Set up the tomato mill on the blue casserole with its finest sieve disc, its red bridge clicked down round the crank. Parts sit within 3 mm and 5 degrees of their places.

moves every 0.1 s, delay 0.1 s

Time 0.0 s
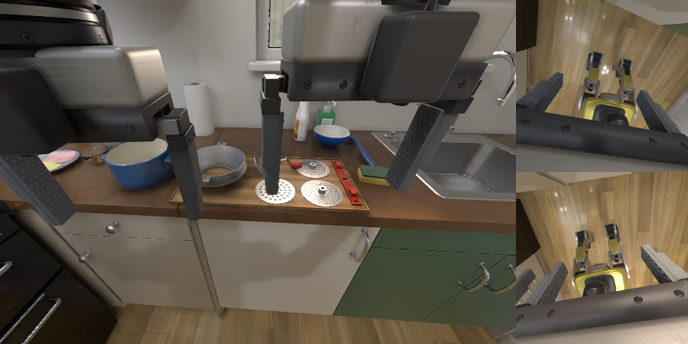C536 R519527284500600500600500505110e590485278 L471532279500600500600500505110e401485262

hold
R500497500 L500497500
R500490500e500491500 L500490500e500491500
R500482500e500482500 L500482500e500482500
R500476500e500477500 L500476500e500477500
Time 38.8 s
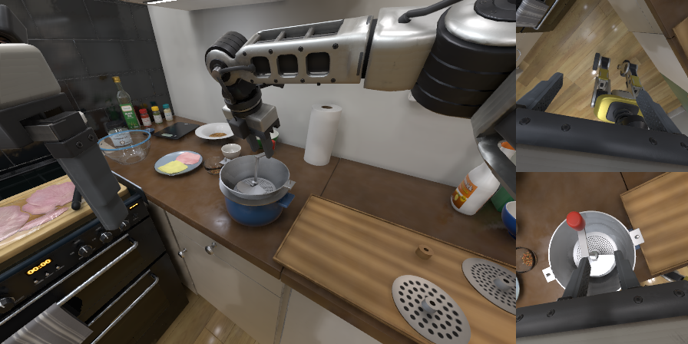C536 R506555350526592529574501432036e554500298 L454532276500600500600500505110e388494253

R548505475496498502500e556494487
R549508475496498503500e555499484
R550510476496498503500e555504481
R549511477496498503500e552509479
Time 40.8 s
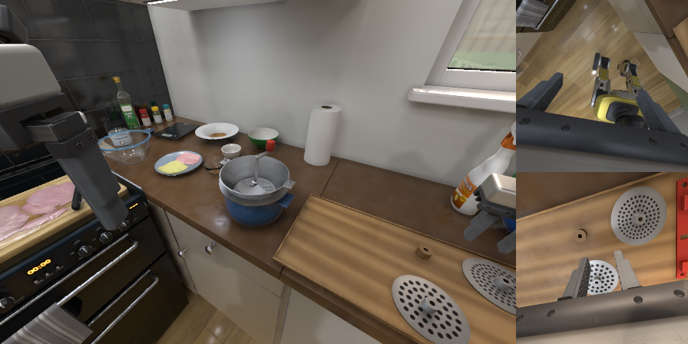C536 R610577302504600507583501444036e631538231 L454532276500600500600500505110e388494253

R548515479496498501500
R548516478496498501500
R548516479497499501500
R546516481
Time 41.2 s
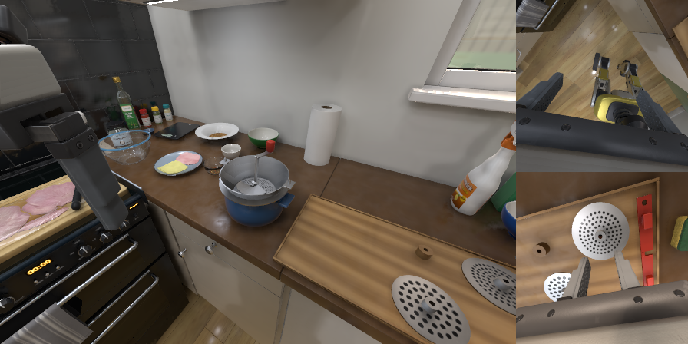C536 R631584293500600501585501447036e629545222 L454532276500600500600500505110e388494253

R541517483499499500500
R530516488
R518513493500500499500
R508507497
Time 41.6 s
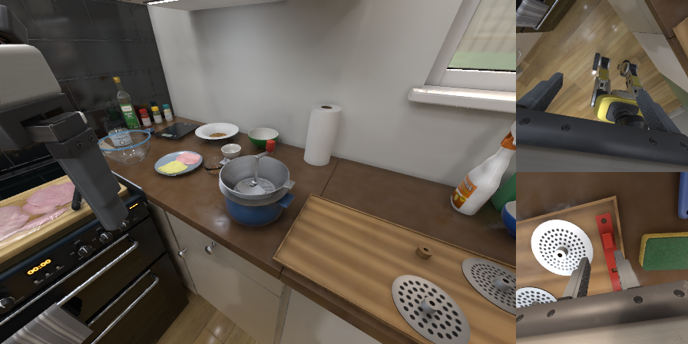C536 R647591285499600499585501448036e628546217 L454532276500600500600500505110e388494253

hold
hold
hold
hold
R500506501
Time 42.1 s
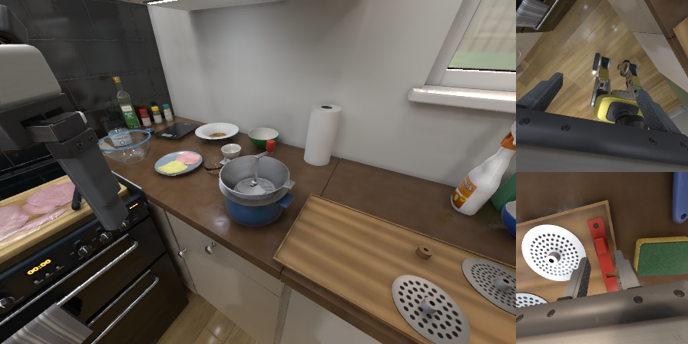C536 R650593284500600500585500447036e628547216 L454532276500600500600500505110e388494253

R500513502
R500520501
R500523500
R500519500
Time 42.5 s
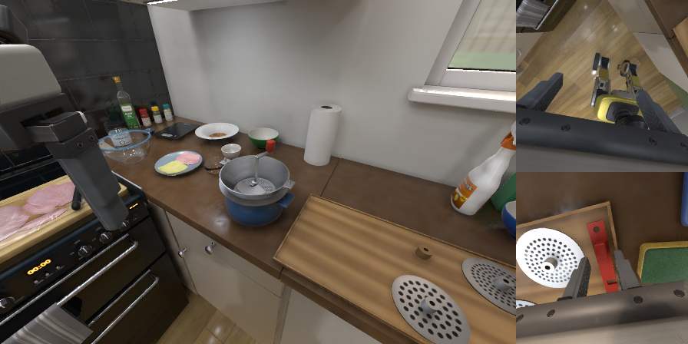C536 R650599285500600500585500447036e628546216 L454532276500600500600500505110e388494253

R500513500
R500506500
hold
R500500500
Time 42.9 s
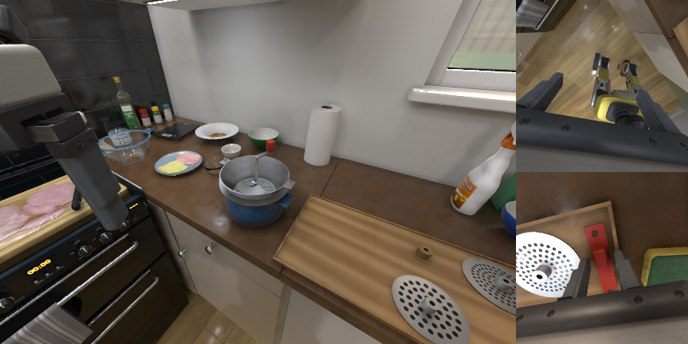C536 R650604285500600500585500447036e628546216 L454532276500600500600500505110e388494253

R500500500501500500464
hold
hold
hold
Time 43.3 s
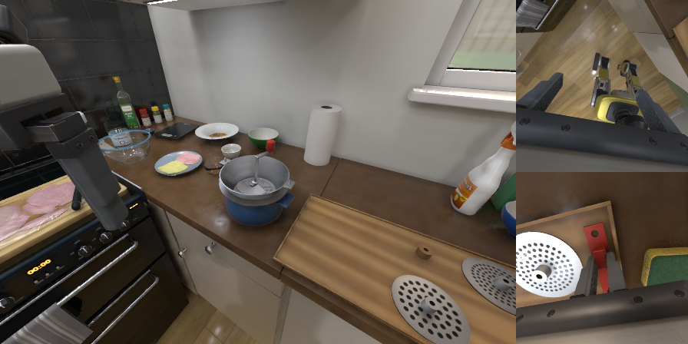C536 R650604285500600500585501447015e628546216 L454532276500600500600500505110e388494253

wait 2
R500491501
R499483501e500503502
R493480505499503500500
R486481510499507500500
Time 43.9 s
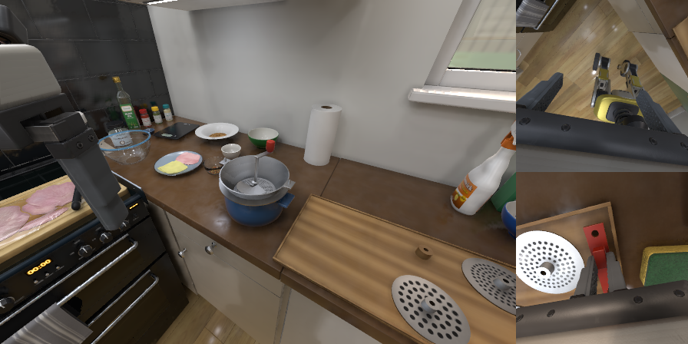C536 R649600285500600501585500447015e628547216 L454532276500600500600500505110e388494253

R477484517500512500500
R470486522500516500500
R465487525500518500500
R463486527500519500500
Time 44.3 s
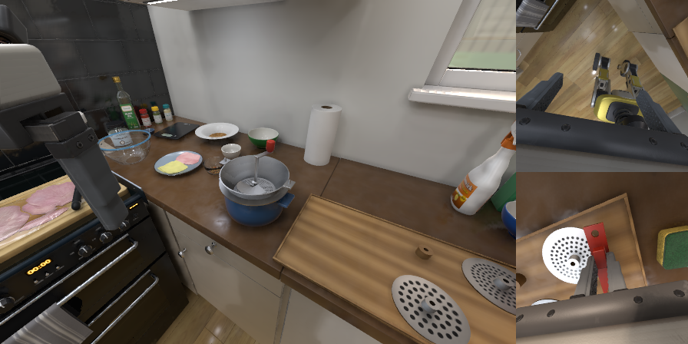C536 R641593292500600500575500434015e629544220 L454532276500600500600500505110e388494253

R463486527500519501500
R464486526500519501500
R464487526500520500500
R463486527500520500500
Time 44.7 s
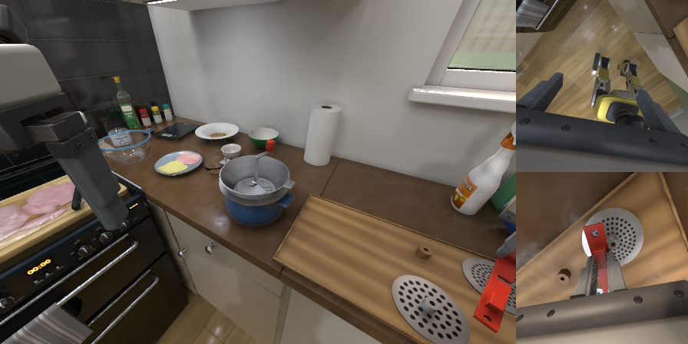C536 R625587303500600500554500416015e631538231 L454532276500600500600500505110e388494253

R463486527501519500500
R464486527501519500500
R464486527500520501500e492478533
R463486527500520501500e489476535
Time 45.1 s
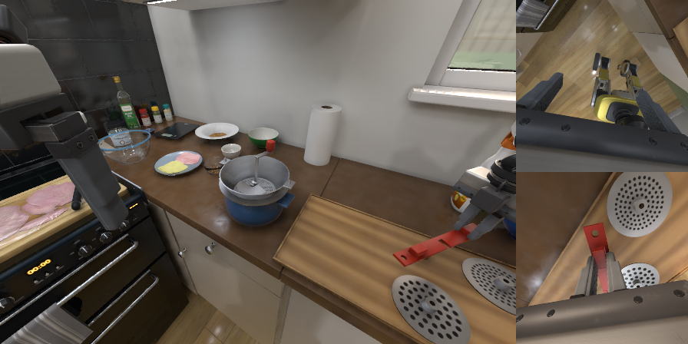C536 R609582314501600500528500404015e629530245 L454532276500600500600500505110e388494253

R463485527500519500500e486477535
R464486526500519500500e484480534
R464486526501519500500e481481534
R463486527501519500500e478482534
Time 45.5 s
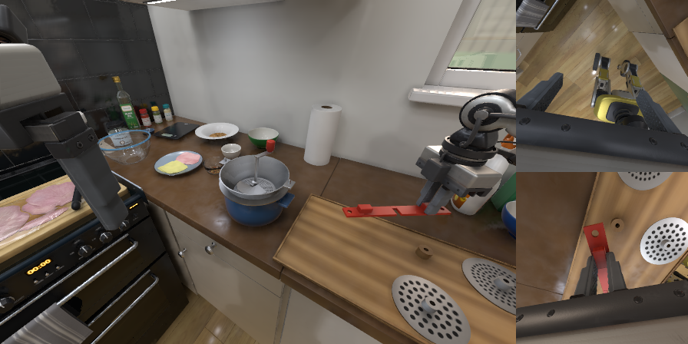C536 R594576326501600500500500400015e623520260 L454532276500600500600500505110e388494253

R463487527500519501500e476483532
R463487527500519501500
R461487528501519500500
R457488530501518500500
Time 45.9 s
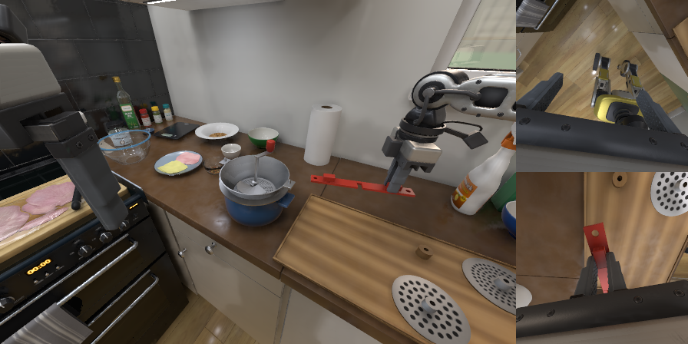C536 R578570337501600500472500404015e613512275 L454532276500600500600500505110e388494253

R454491530500514500500
R453494530500511500500
R453498530501507500500
R453500530501504500500
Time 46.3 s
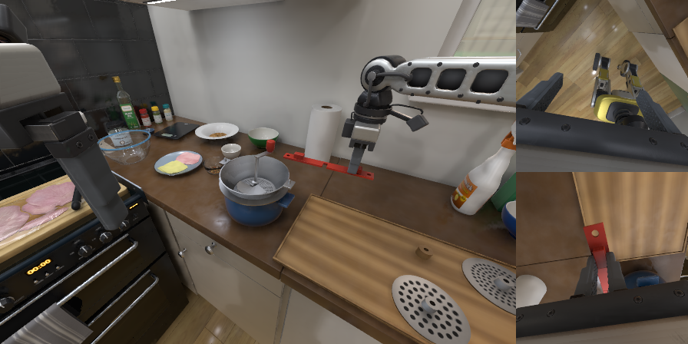C536 R559566350501600499451500413015e596509289 L454532276500600500600500505110e388494253

R452502529
R452504526
R453504517
R455503506
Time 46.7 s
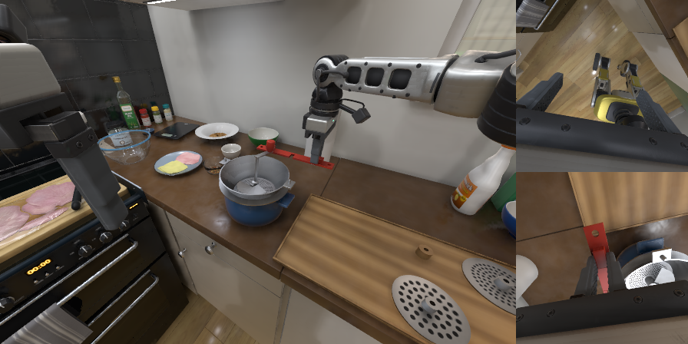C536 R538567362501600499448500415015e574511300 L454532276500600500600500505110e388494253

R461501494e477497502
R468500485e491492498
R477500482
R485500484
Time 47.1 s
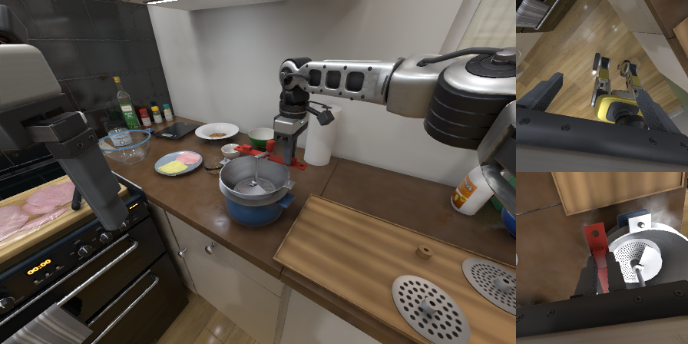C536 R521568361501600500448501415015e562511302 L454532276500600500600500505110e388494253

R493499491
hold
R500500500
hold
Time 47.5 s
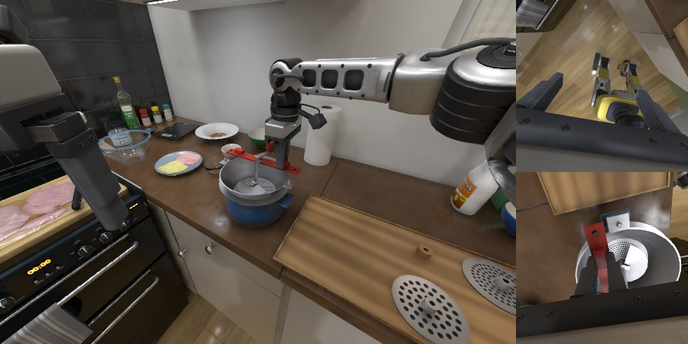C536 R517568357501600500448501414015e563510302 L454532276500600500600500505110e388494253

R500500499
R499501494500501501500
R498501489
R494501486
R491500486
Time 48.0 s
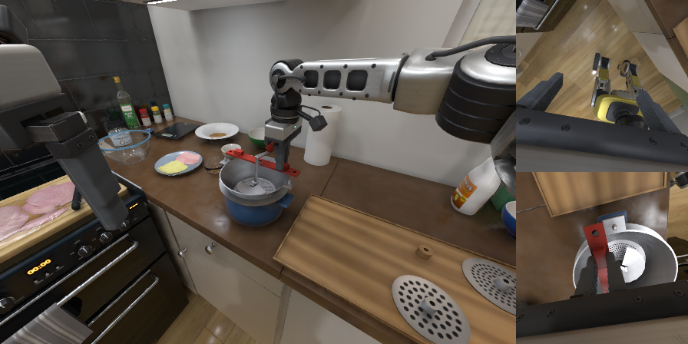C536 R516568354501600500447500415015e565509301 L454532276500600500600500505110e388494253

R491500490
R493500493
R496502497
R498505499
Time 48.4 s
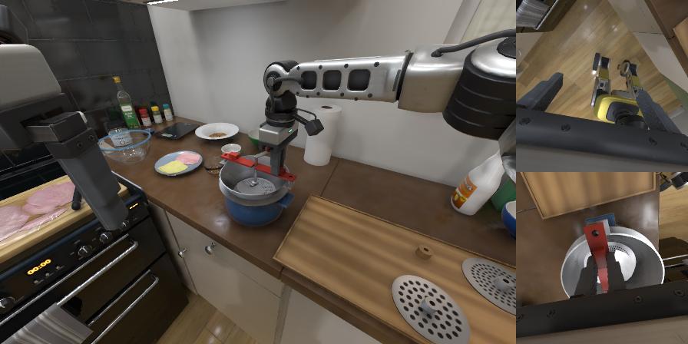C536 R513568350500600500447500415015e566508301 L454532276500600500600500505110e388494253

R500508500
R500509500
hold
R500502500
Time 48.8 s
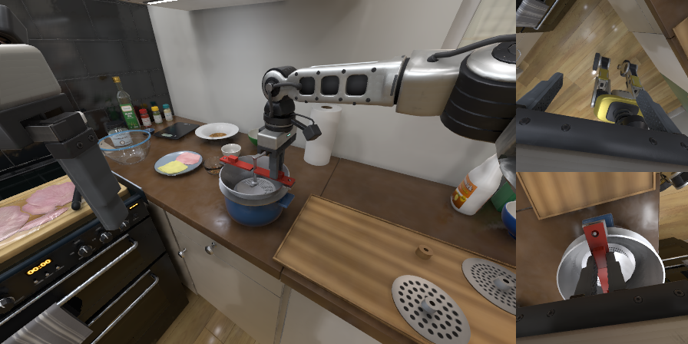C536 R512571349500600500447500415015e566509301 L454532276500600500600500505110e388494253

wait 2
R500503500
R500506500
R501508500499500499500
R501511500
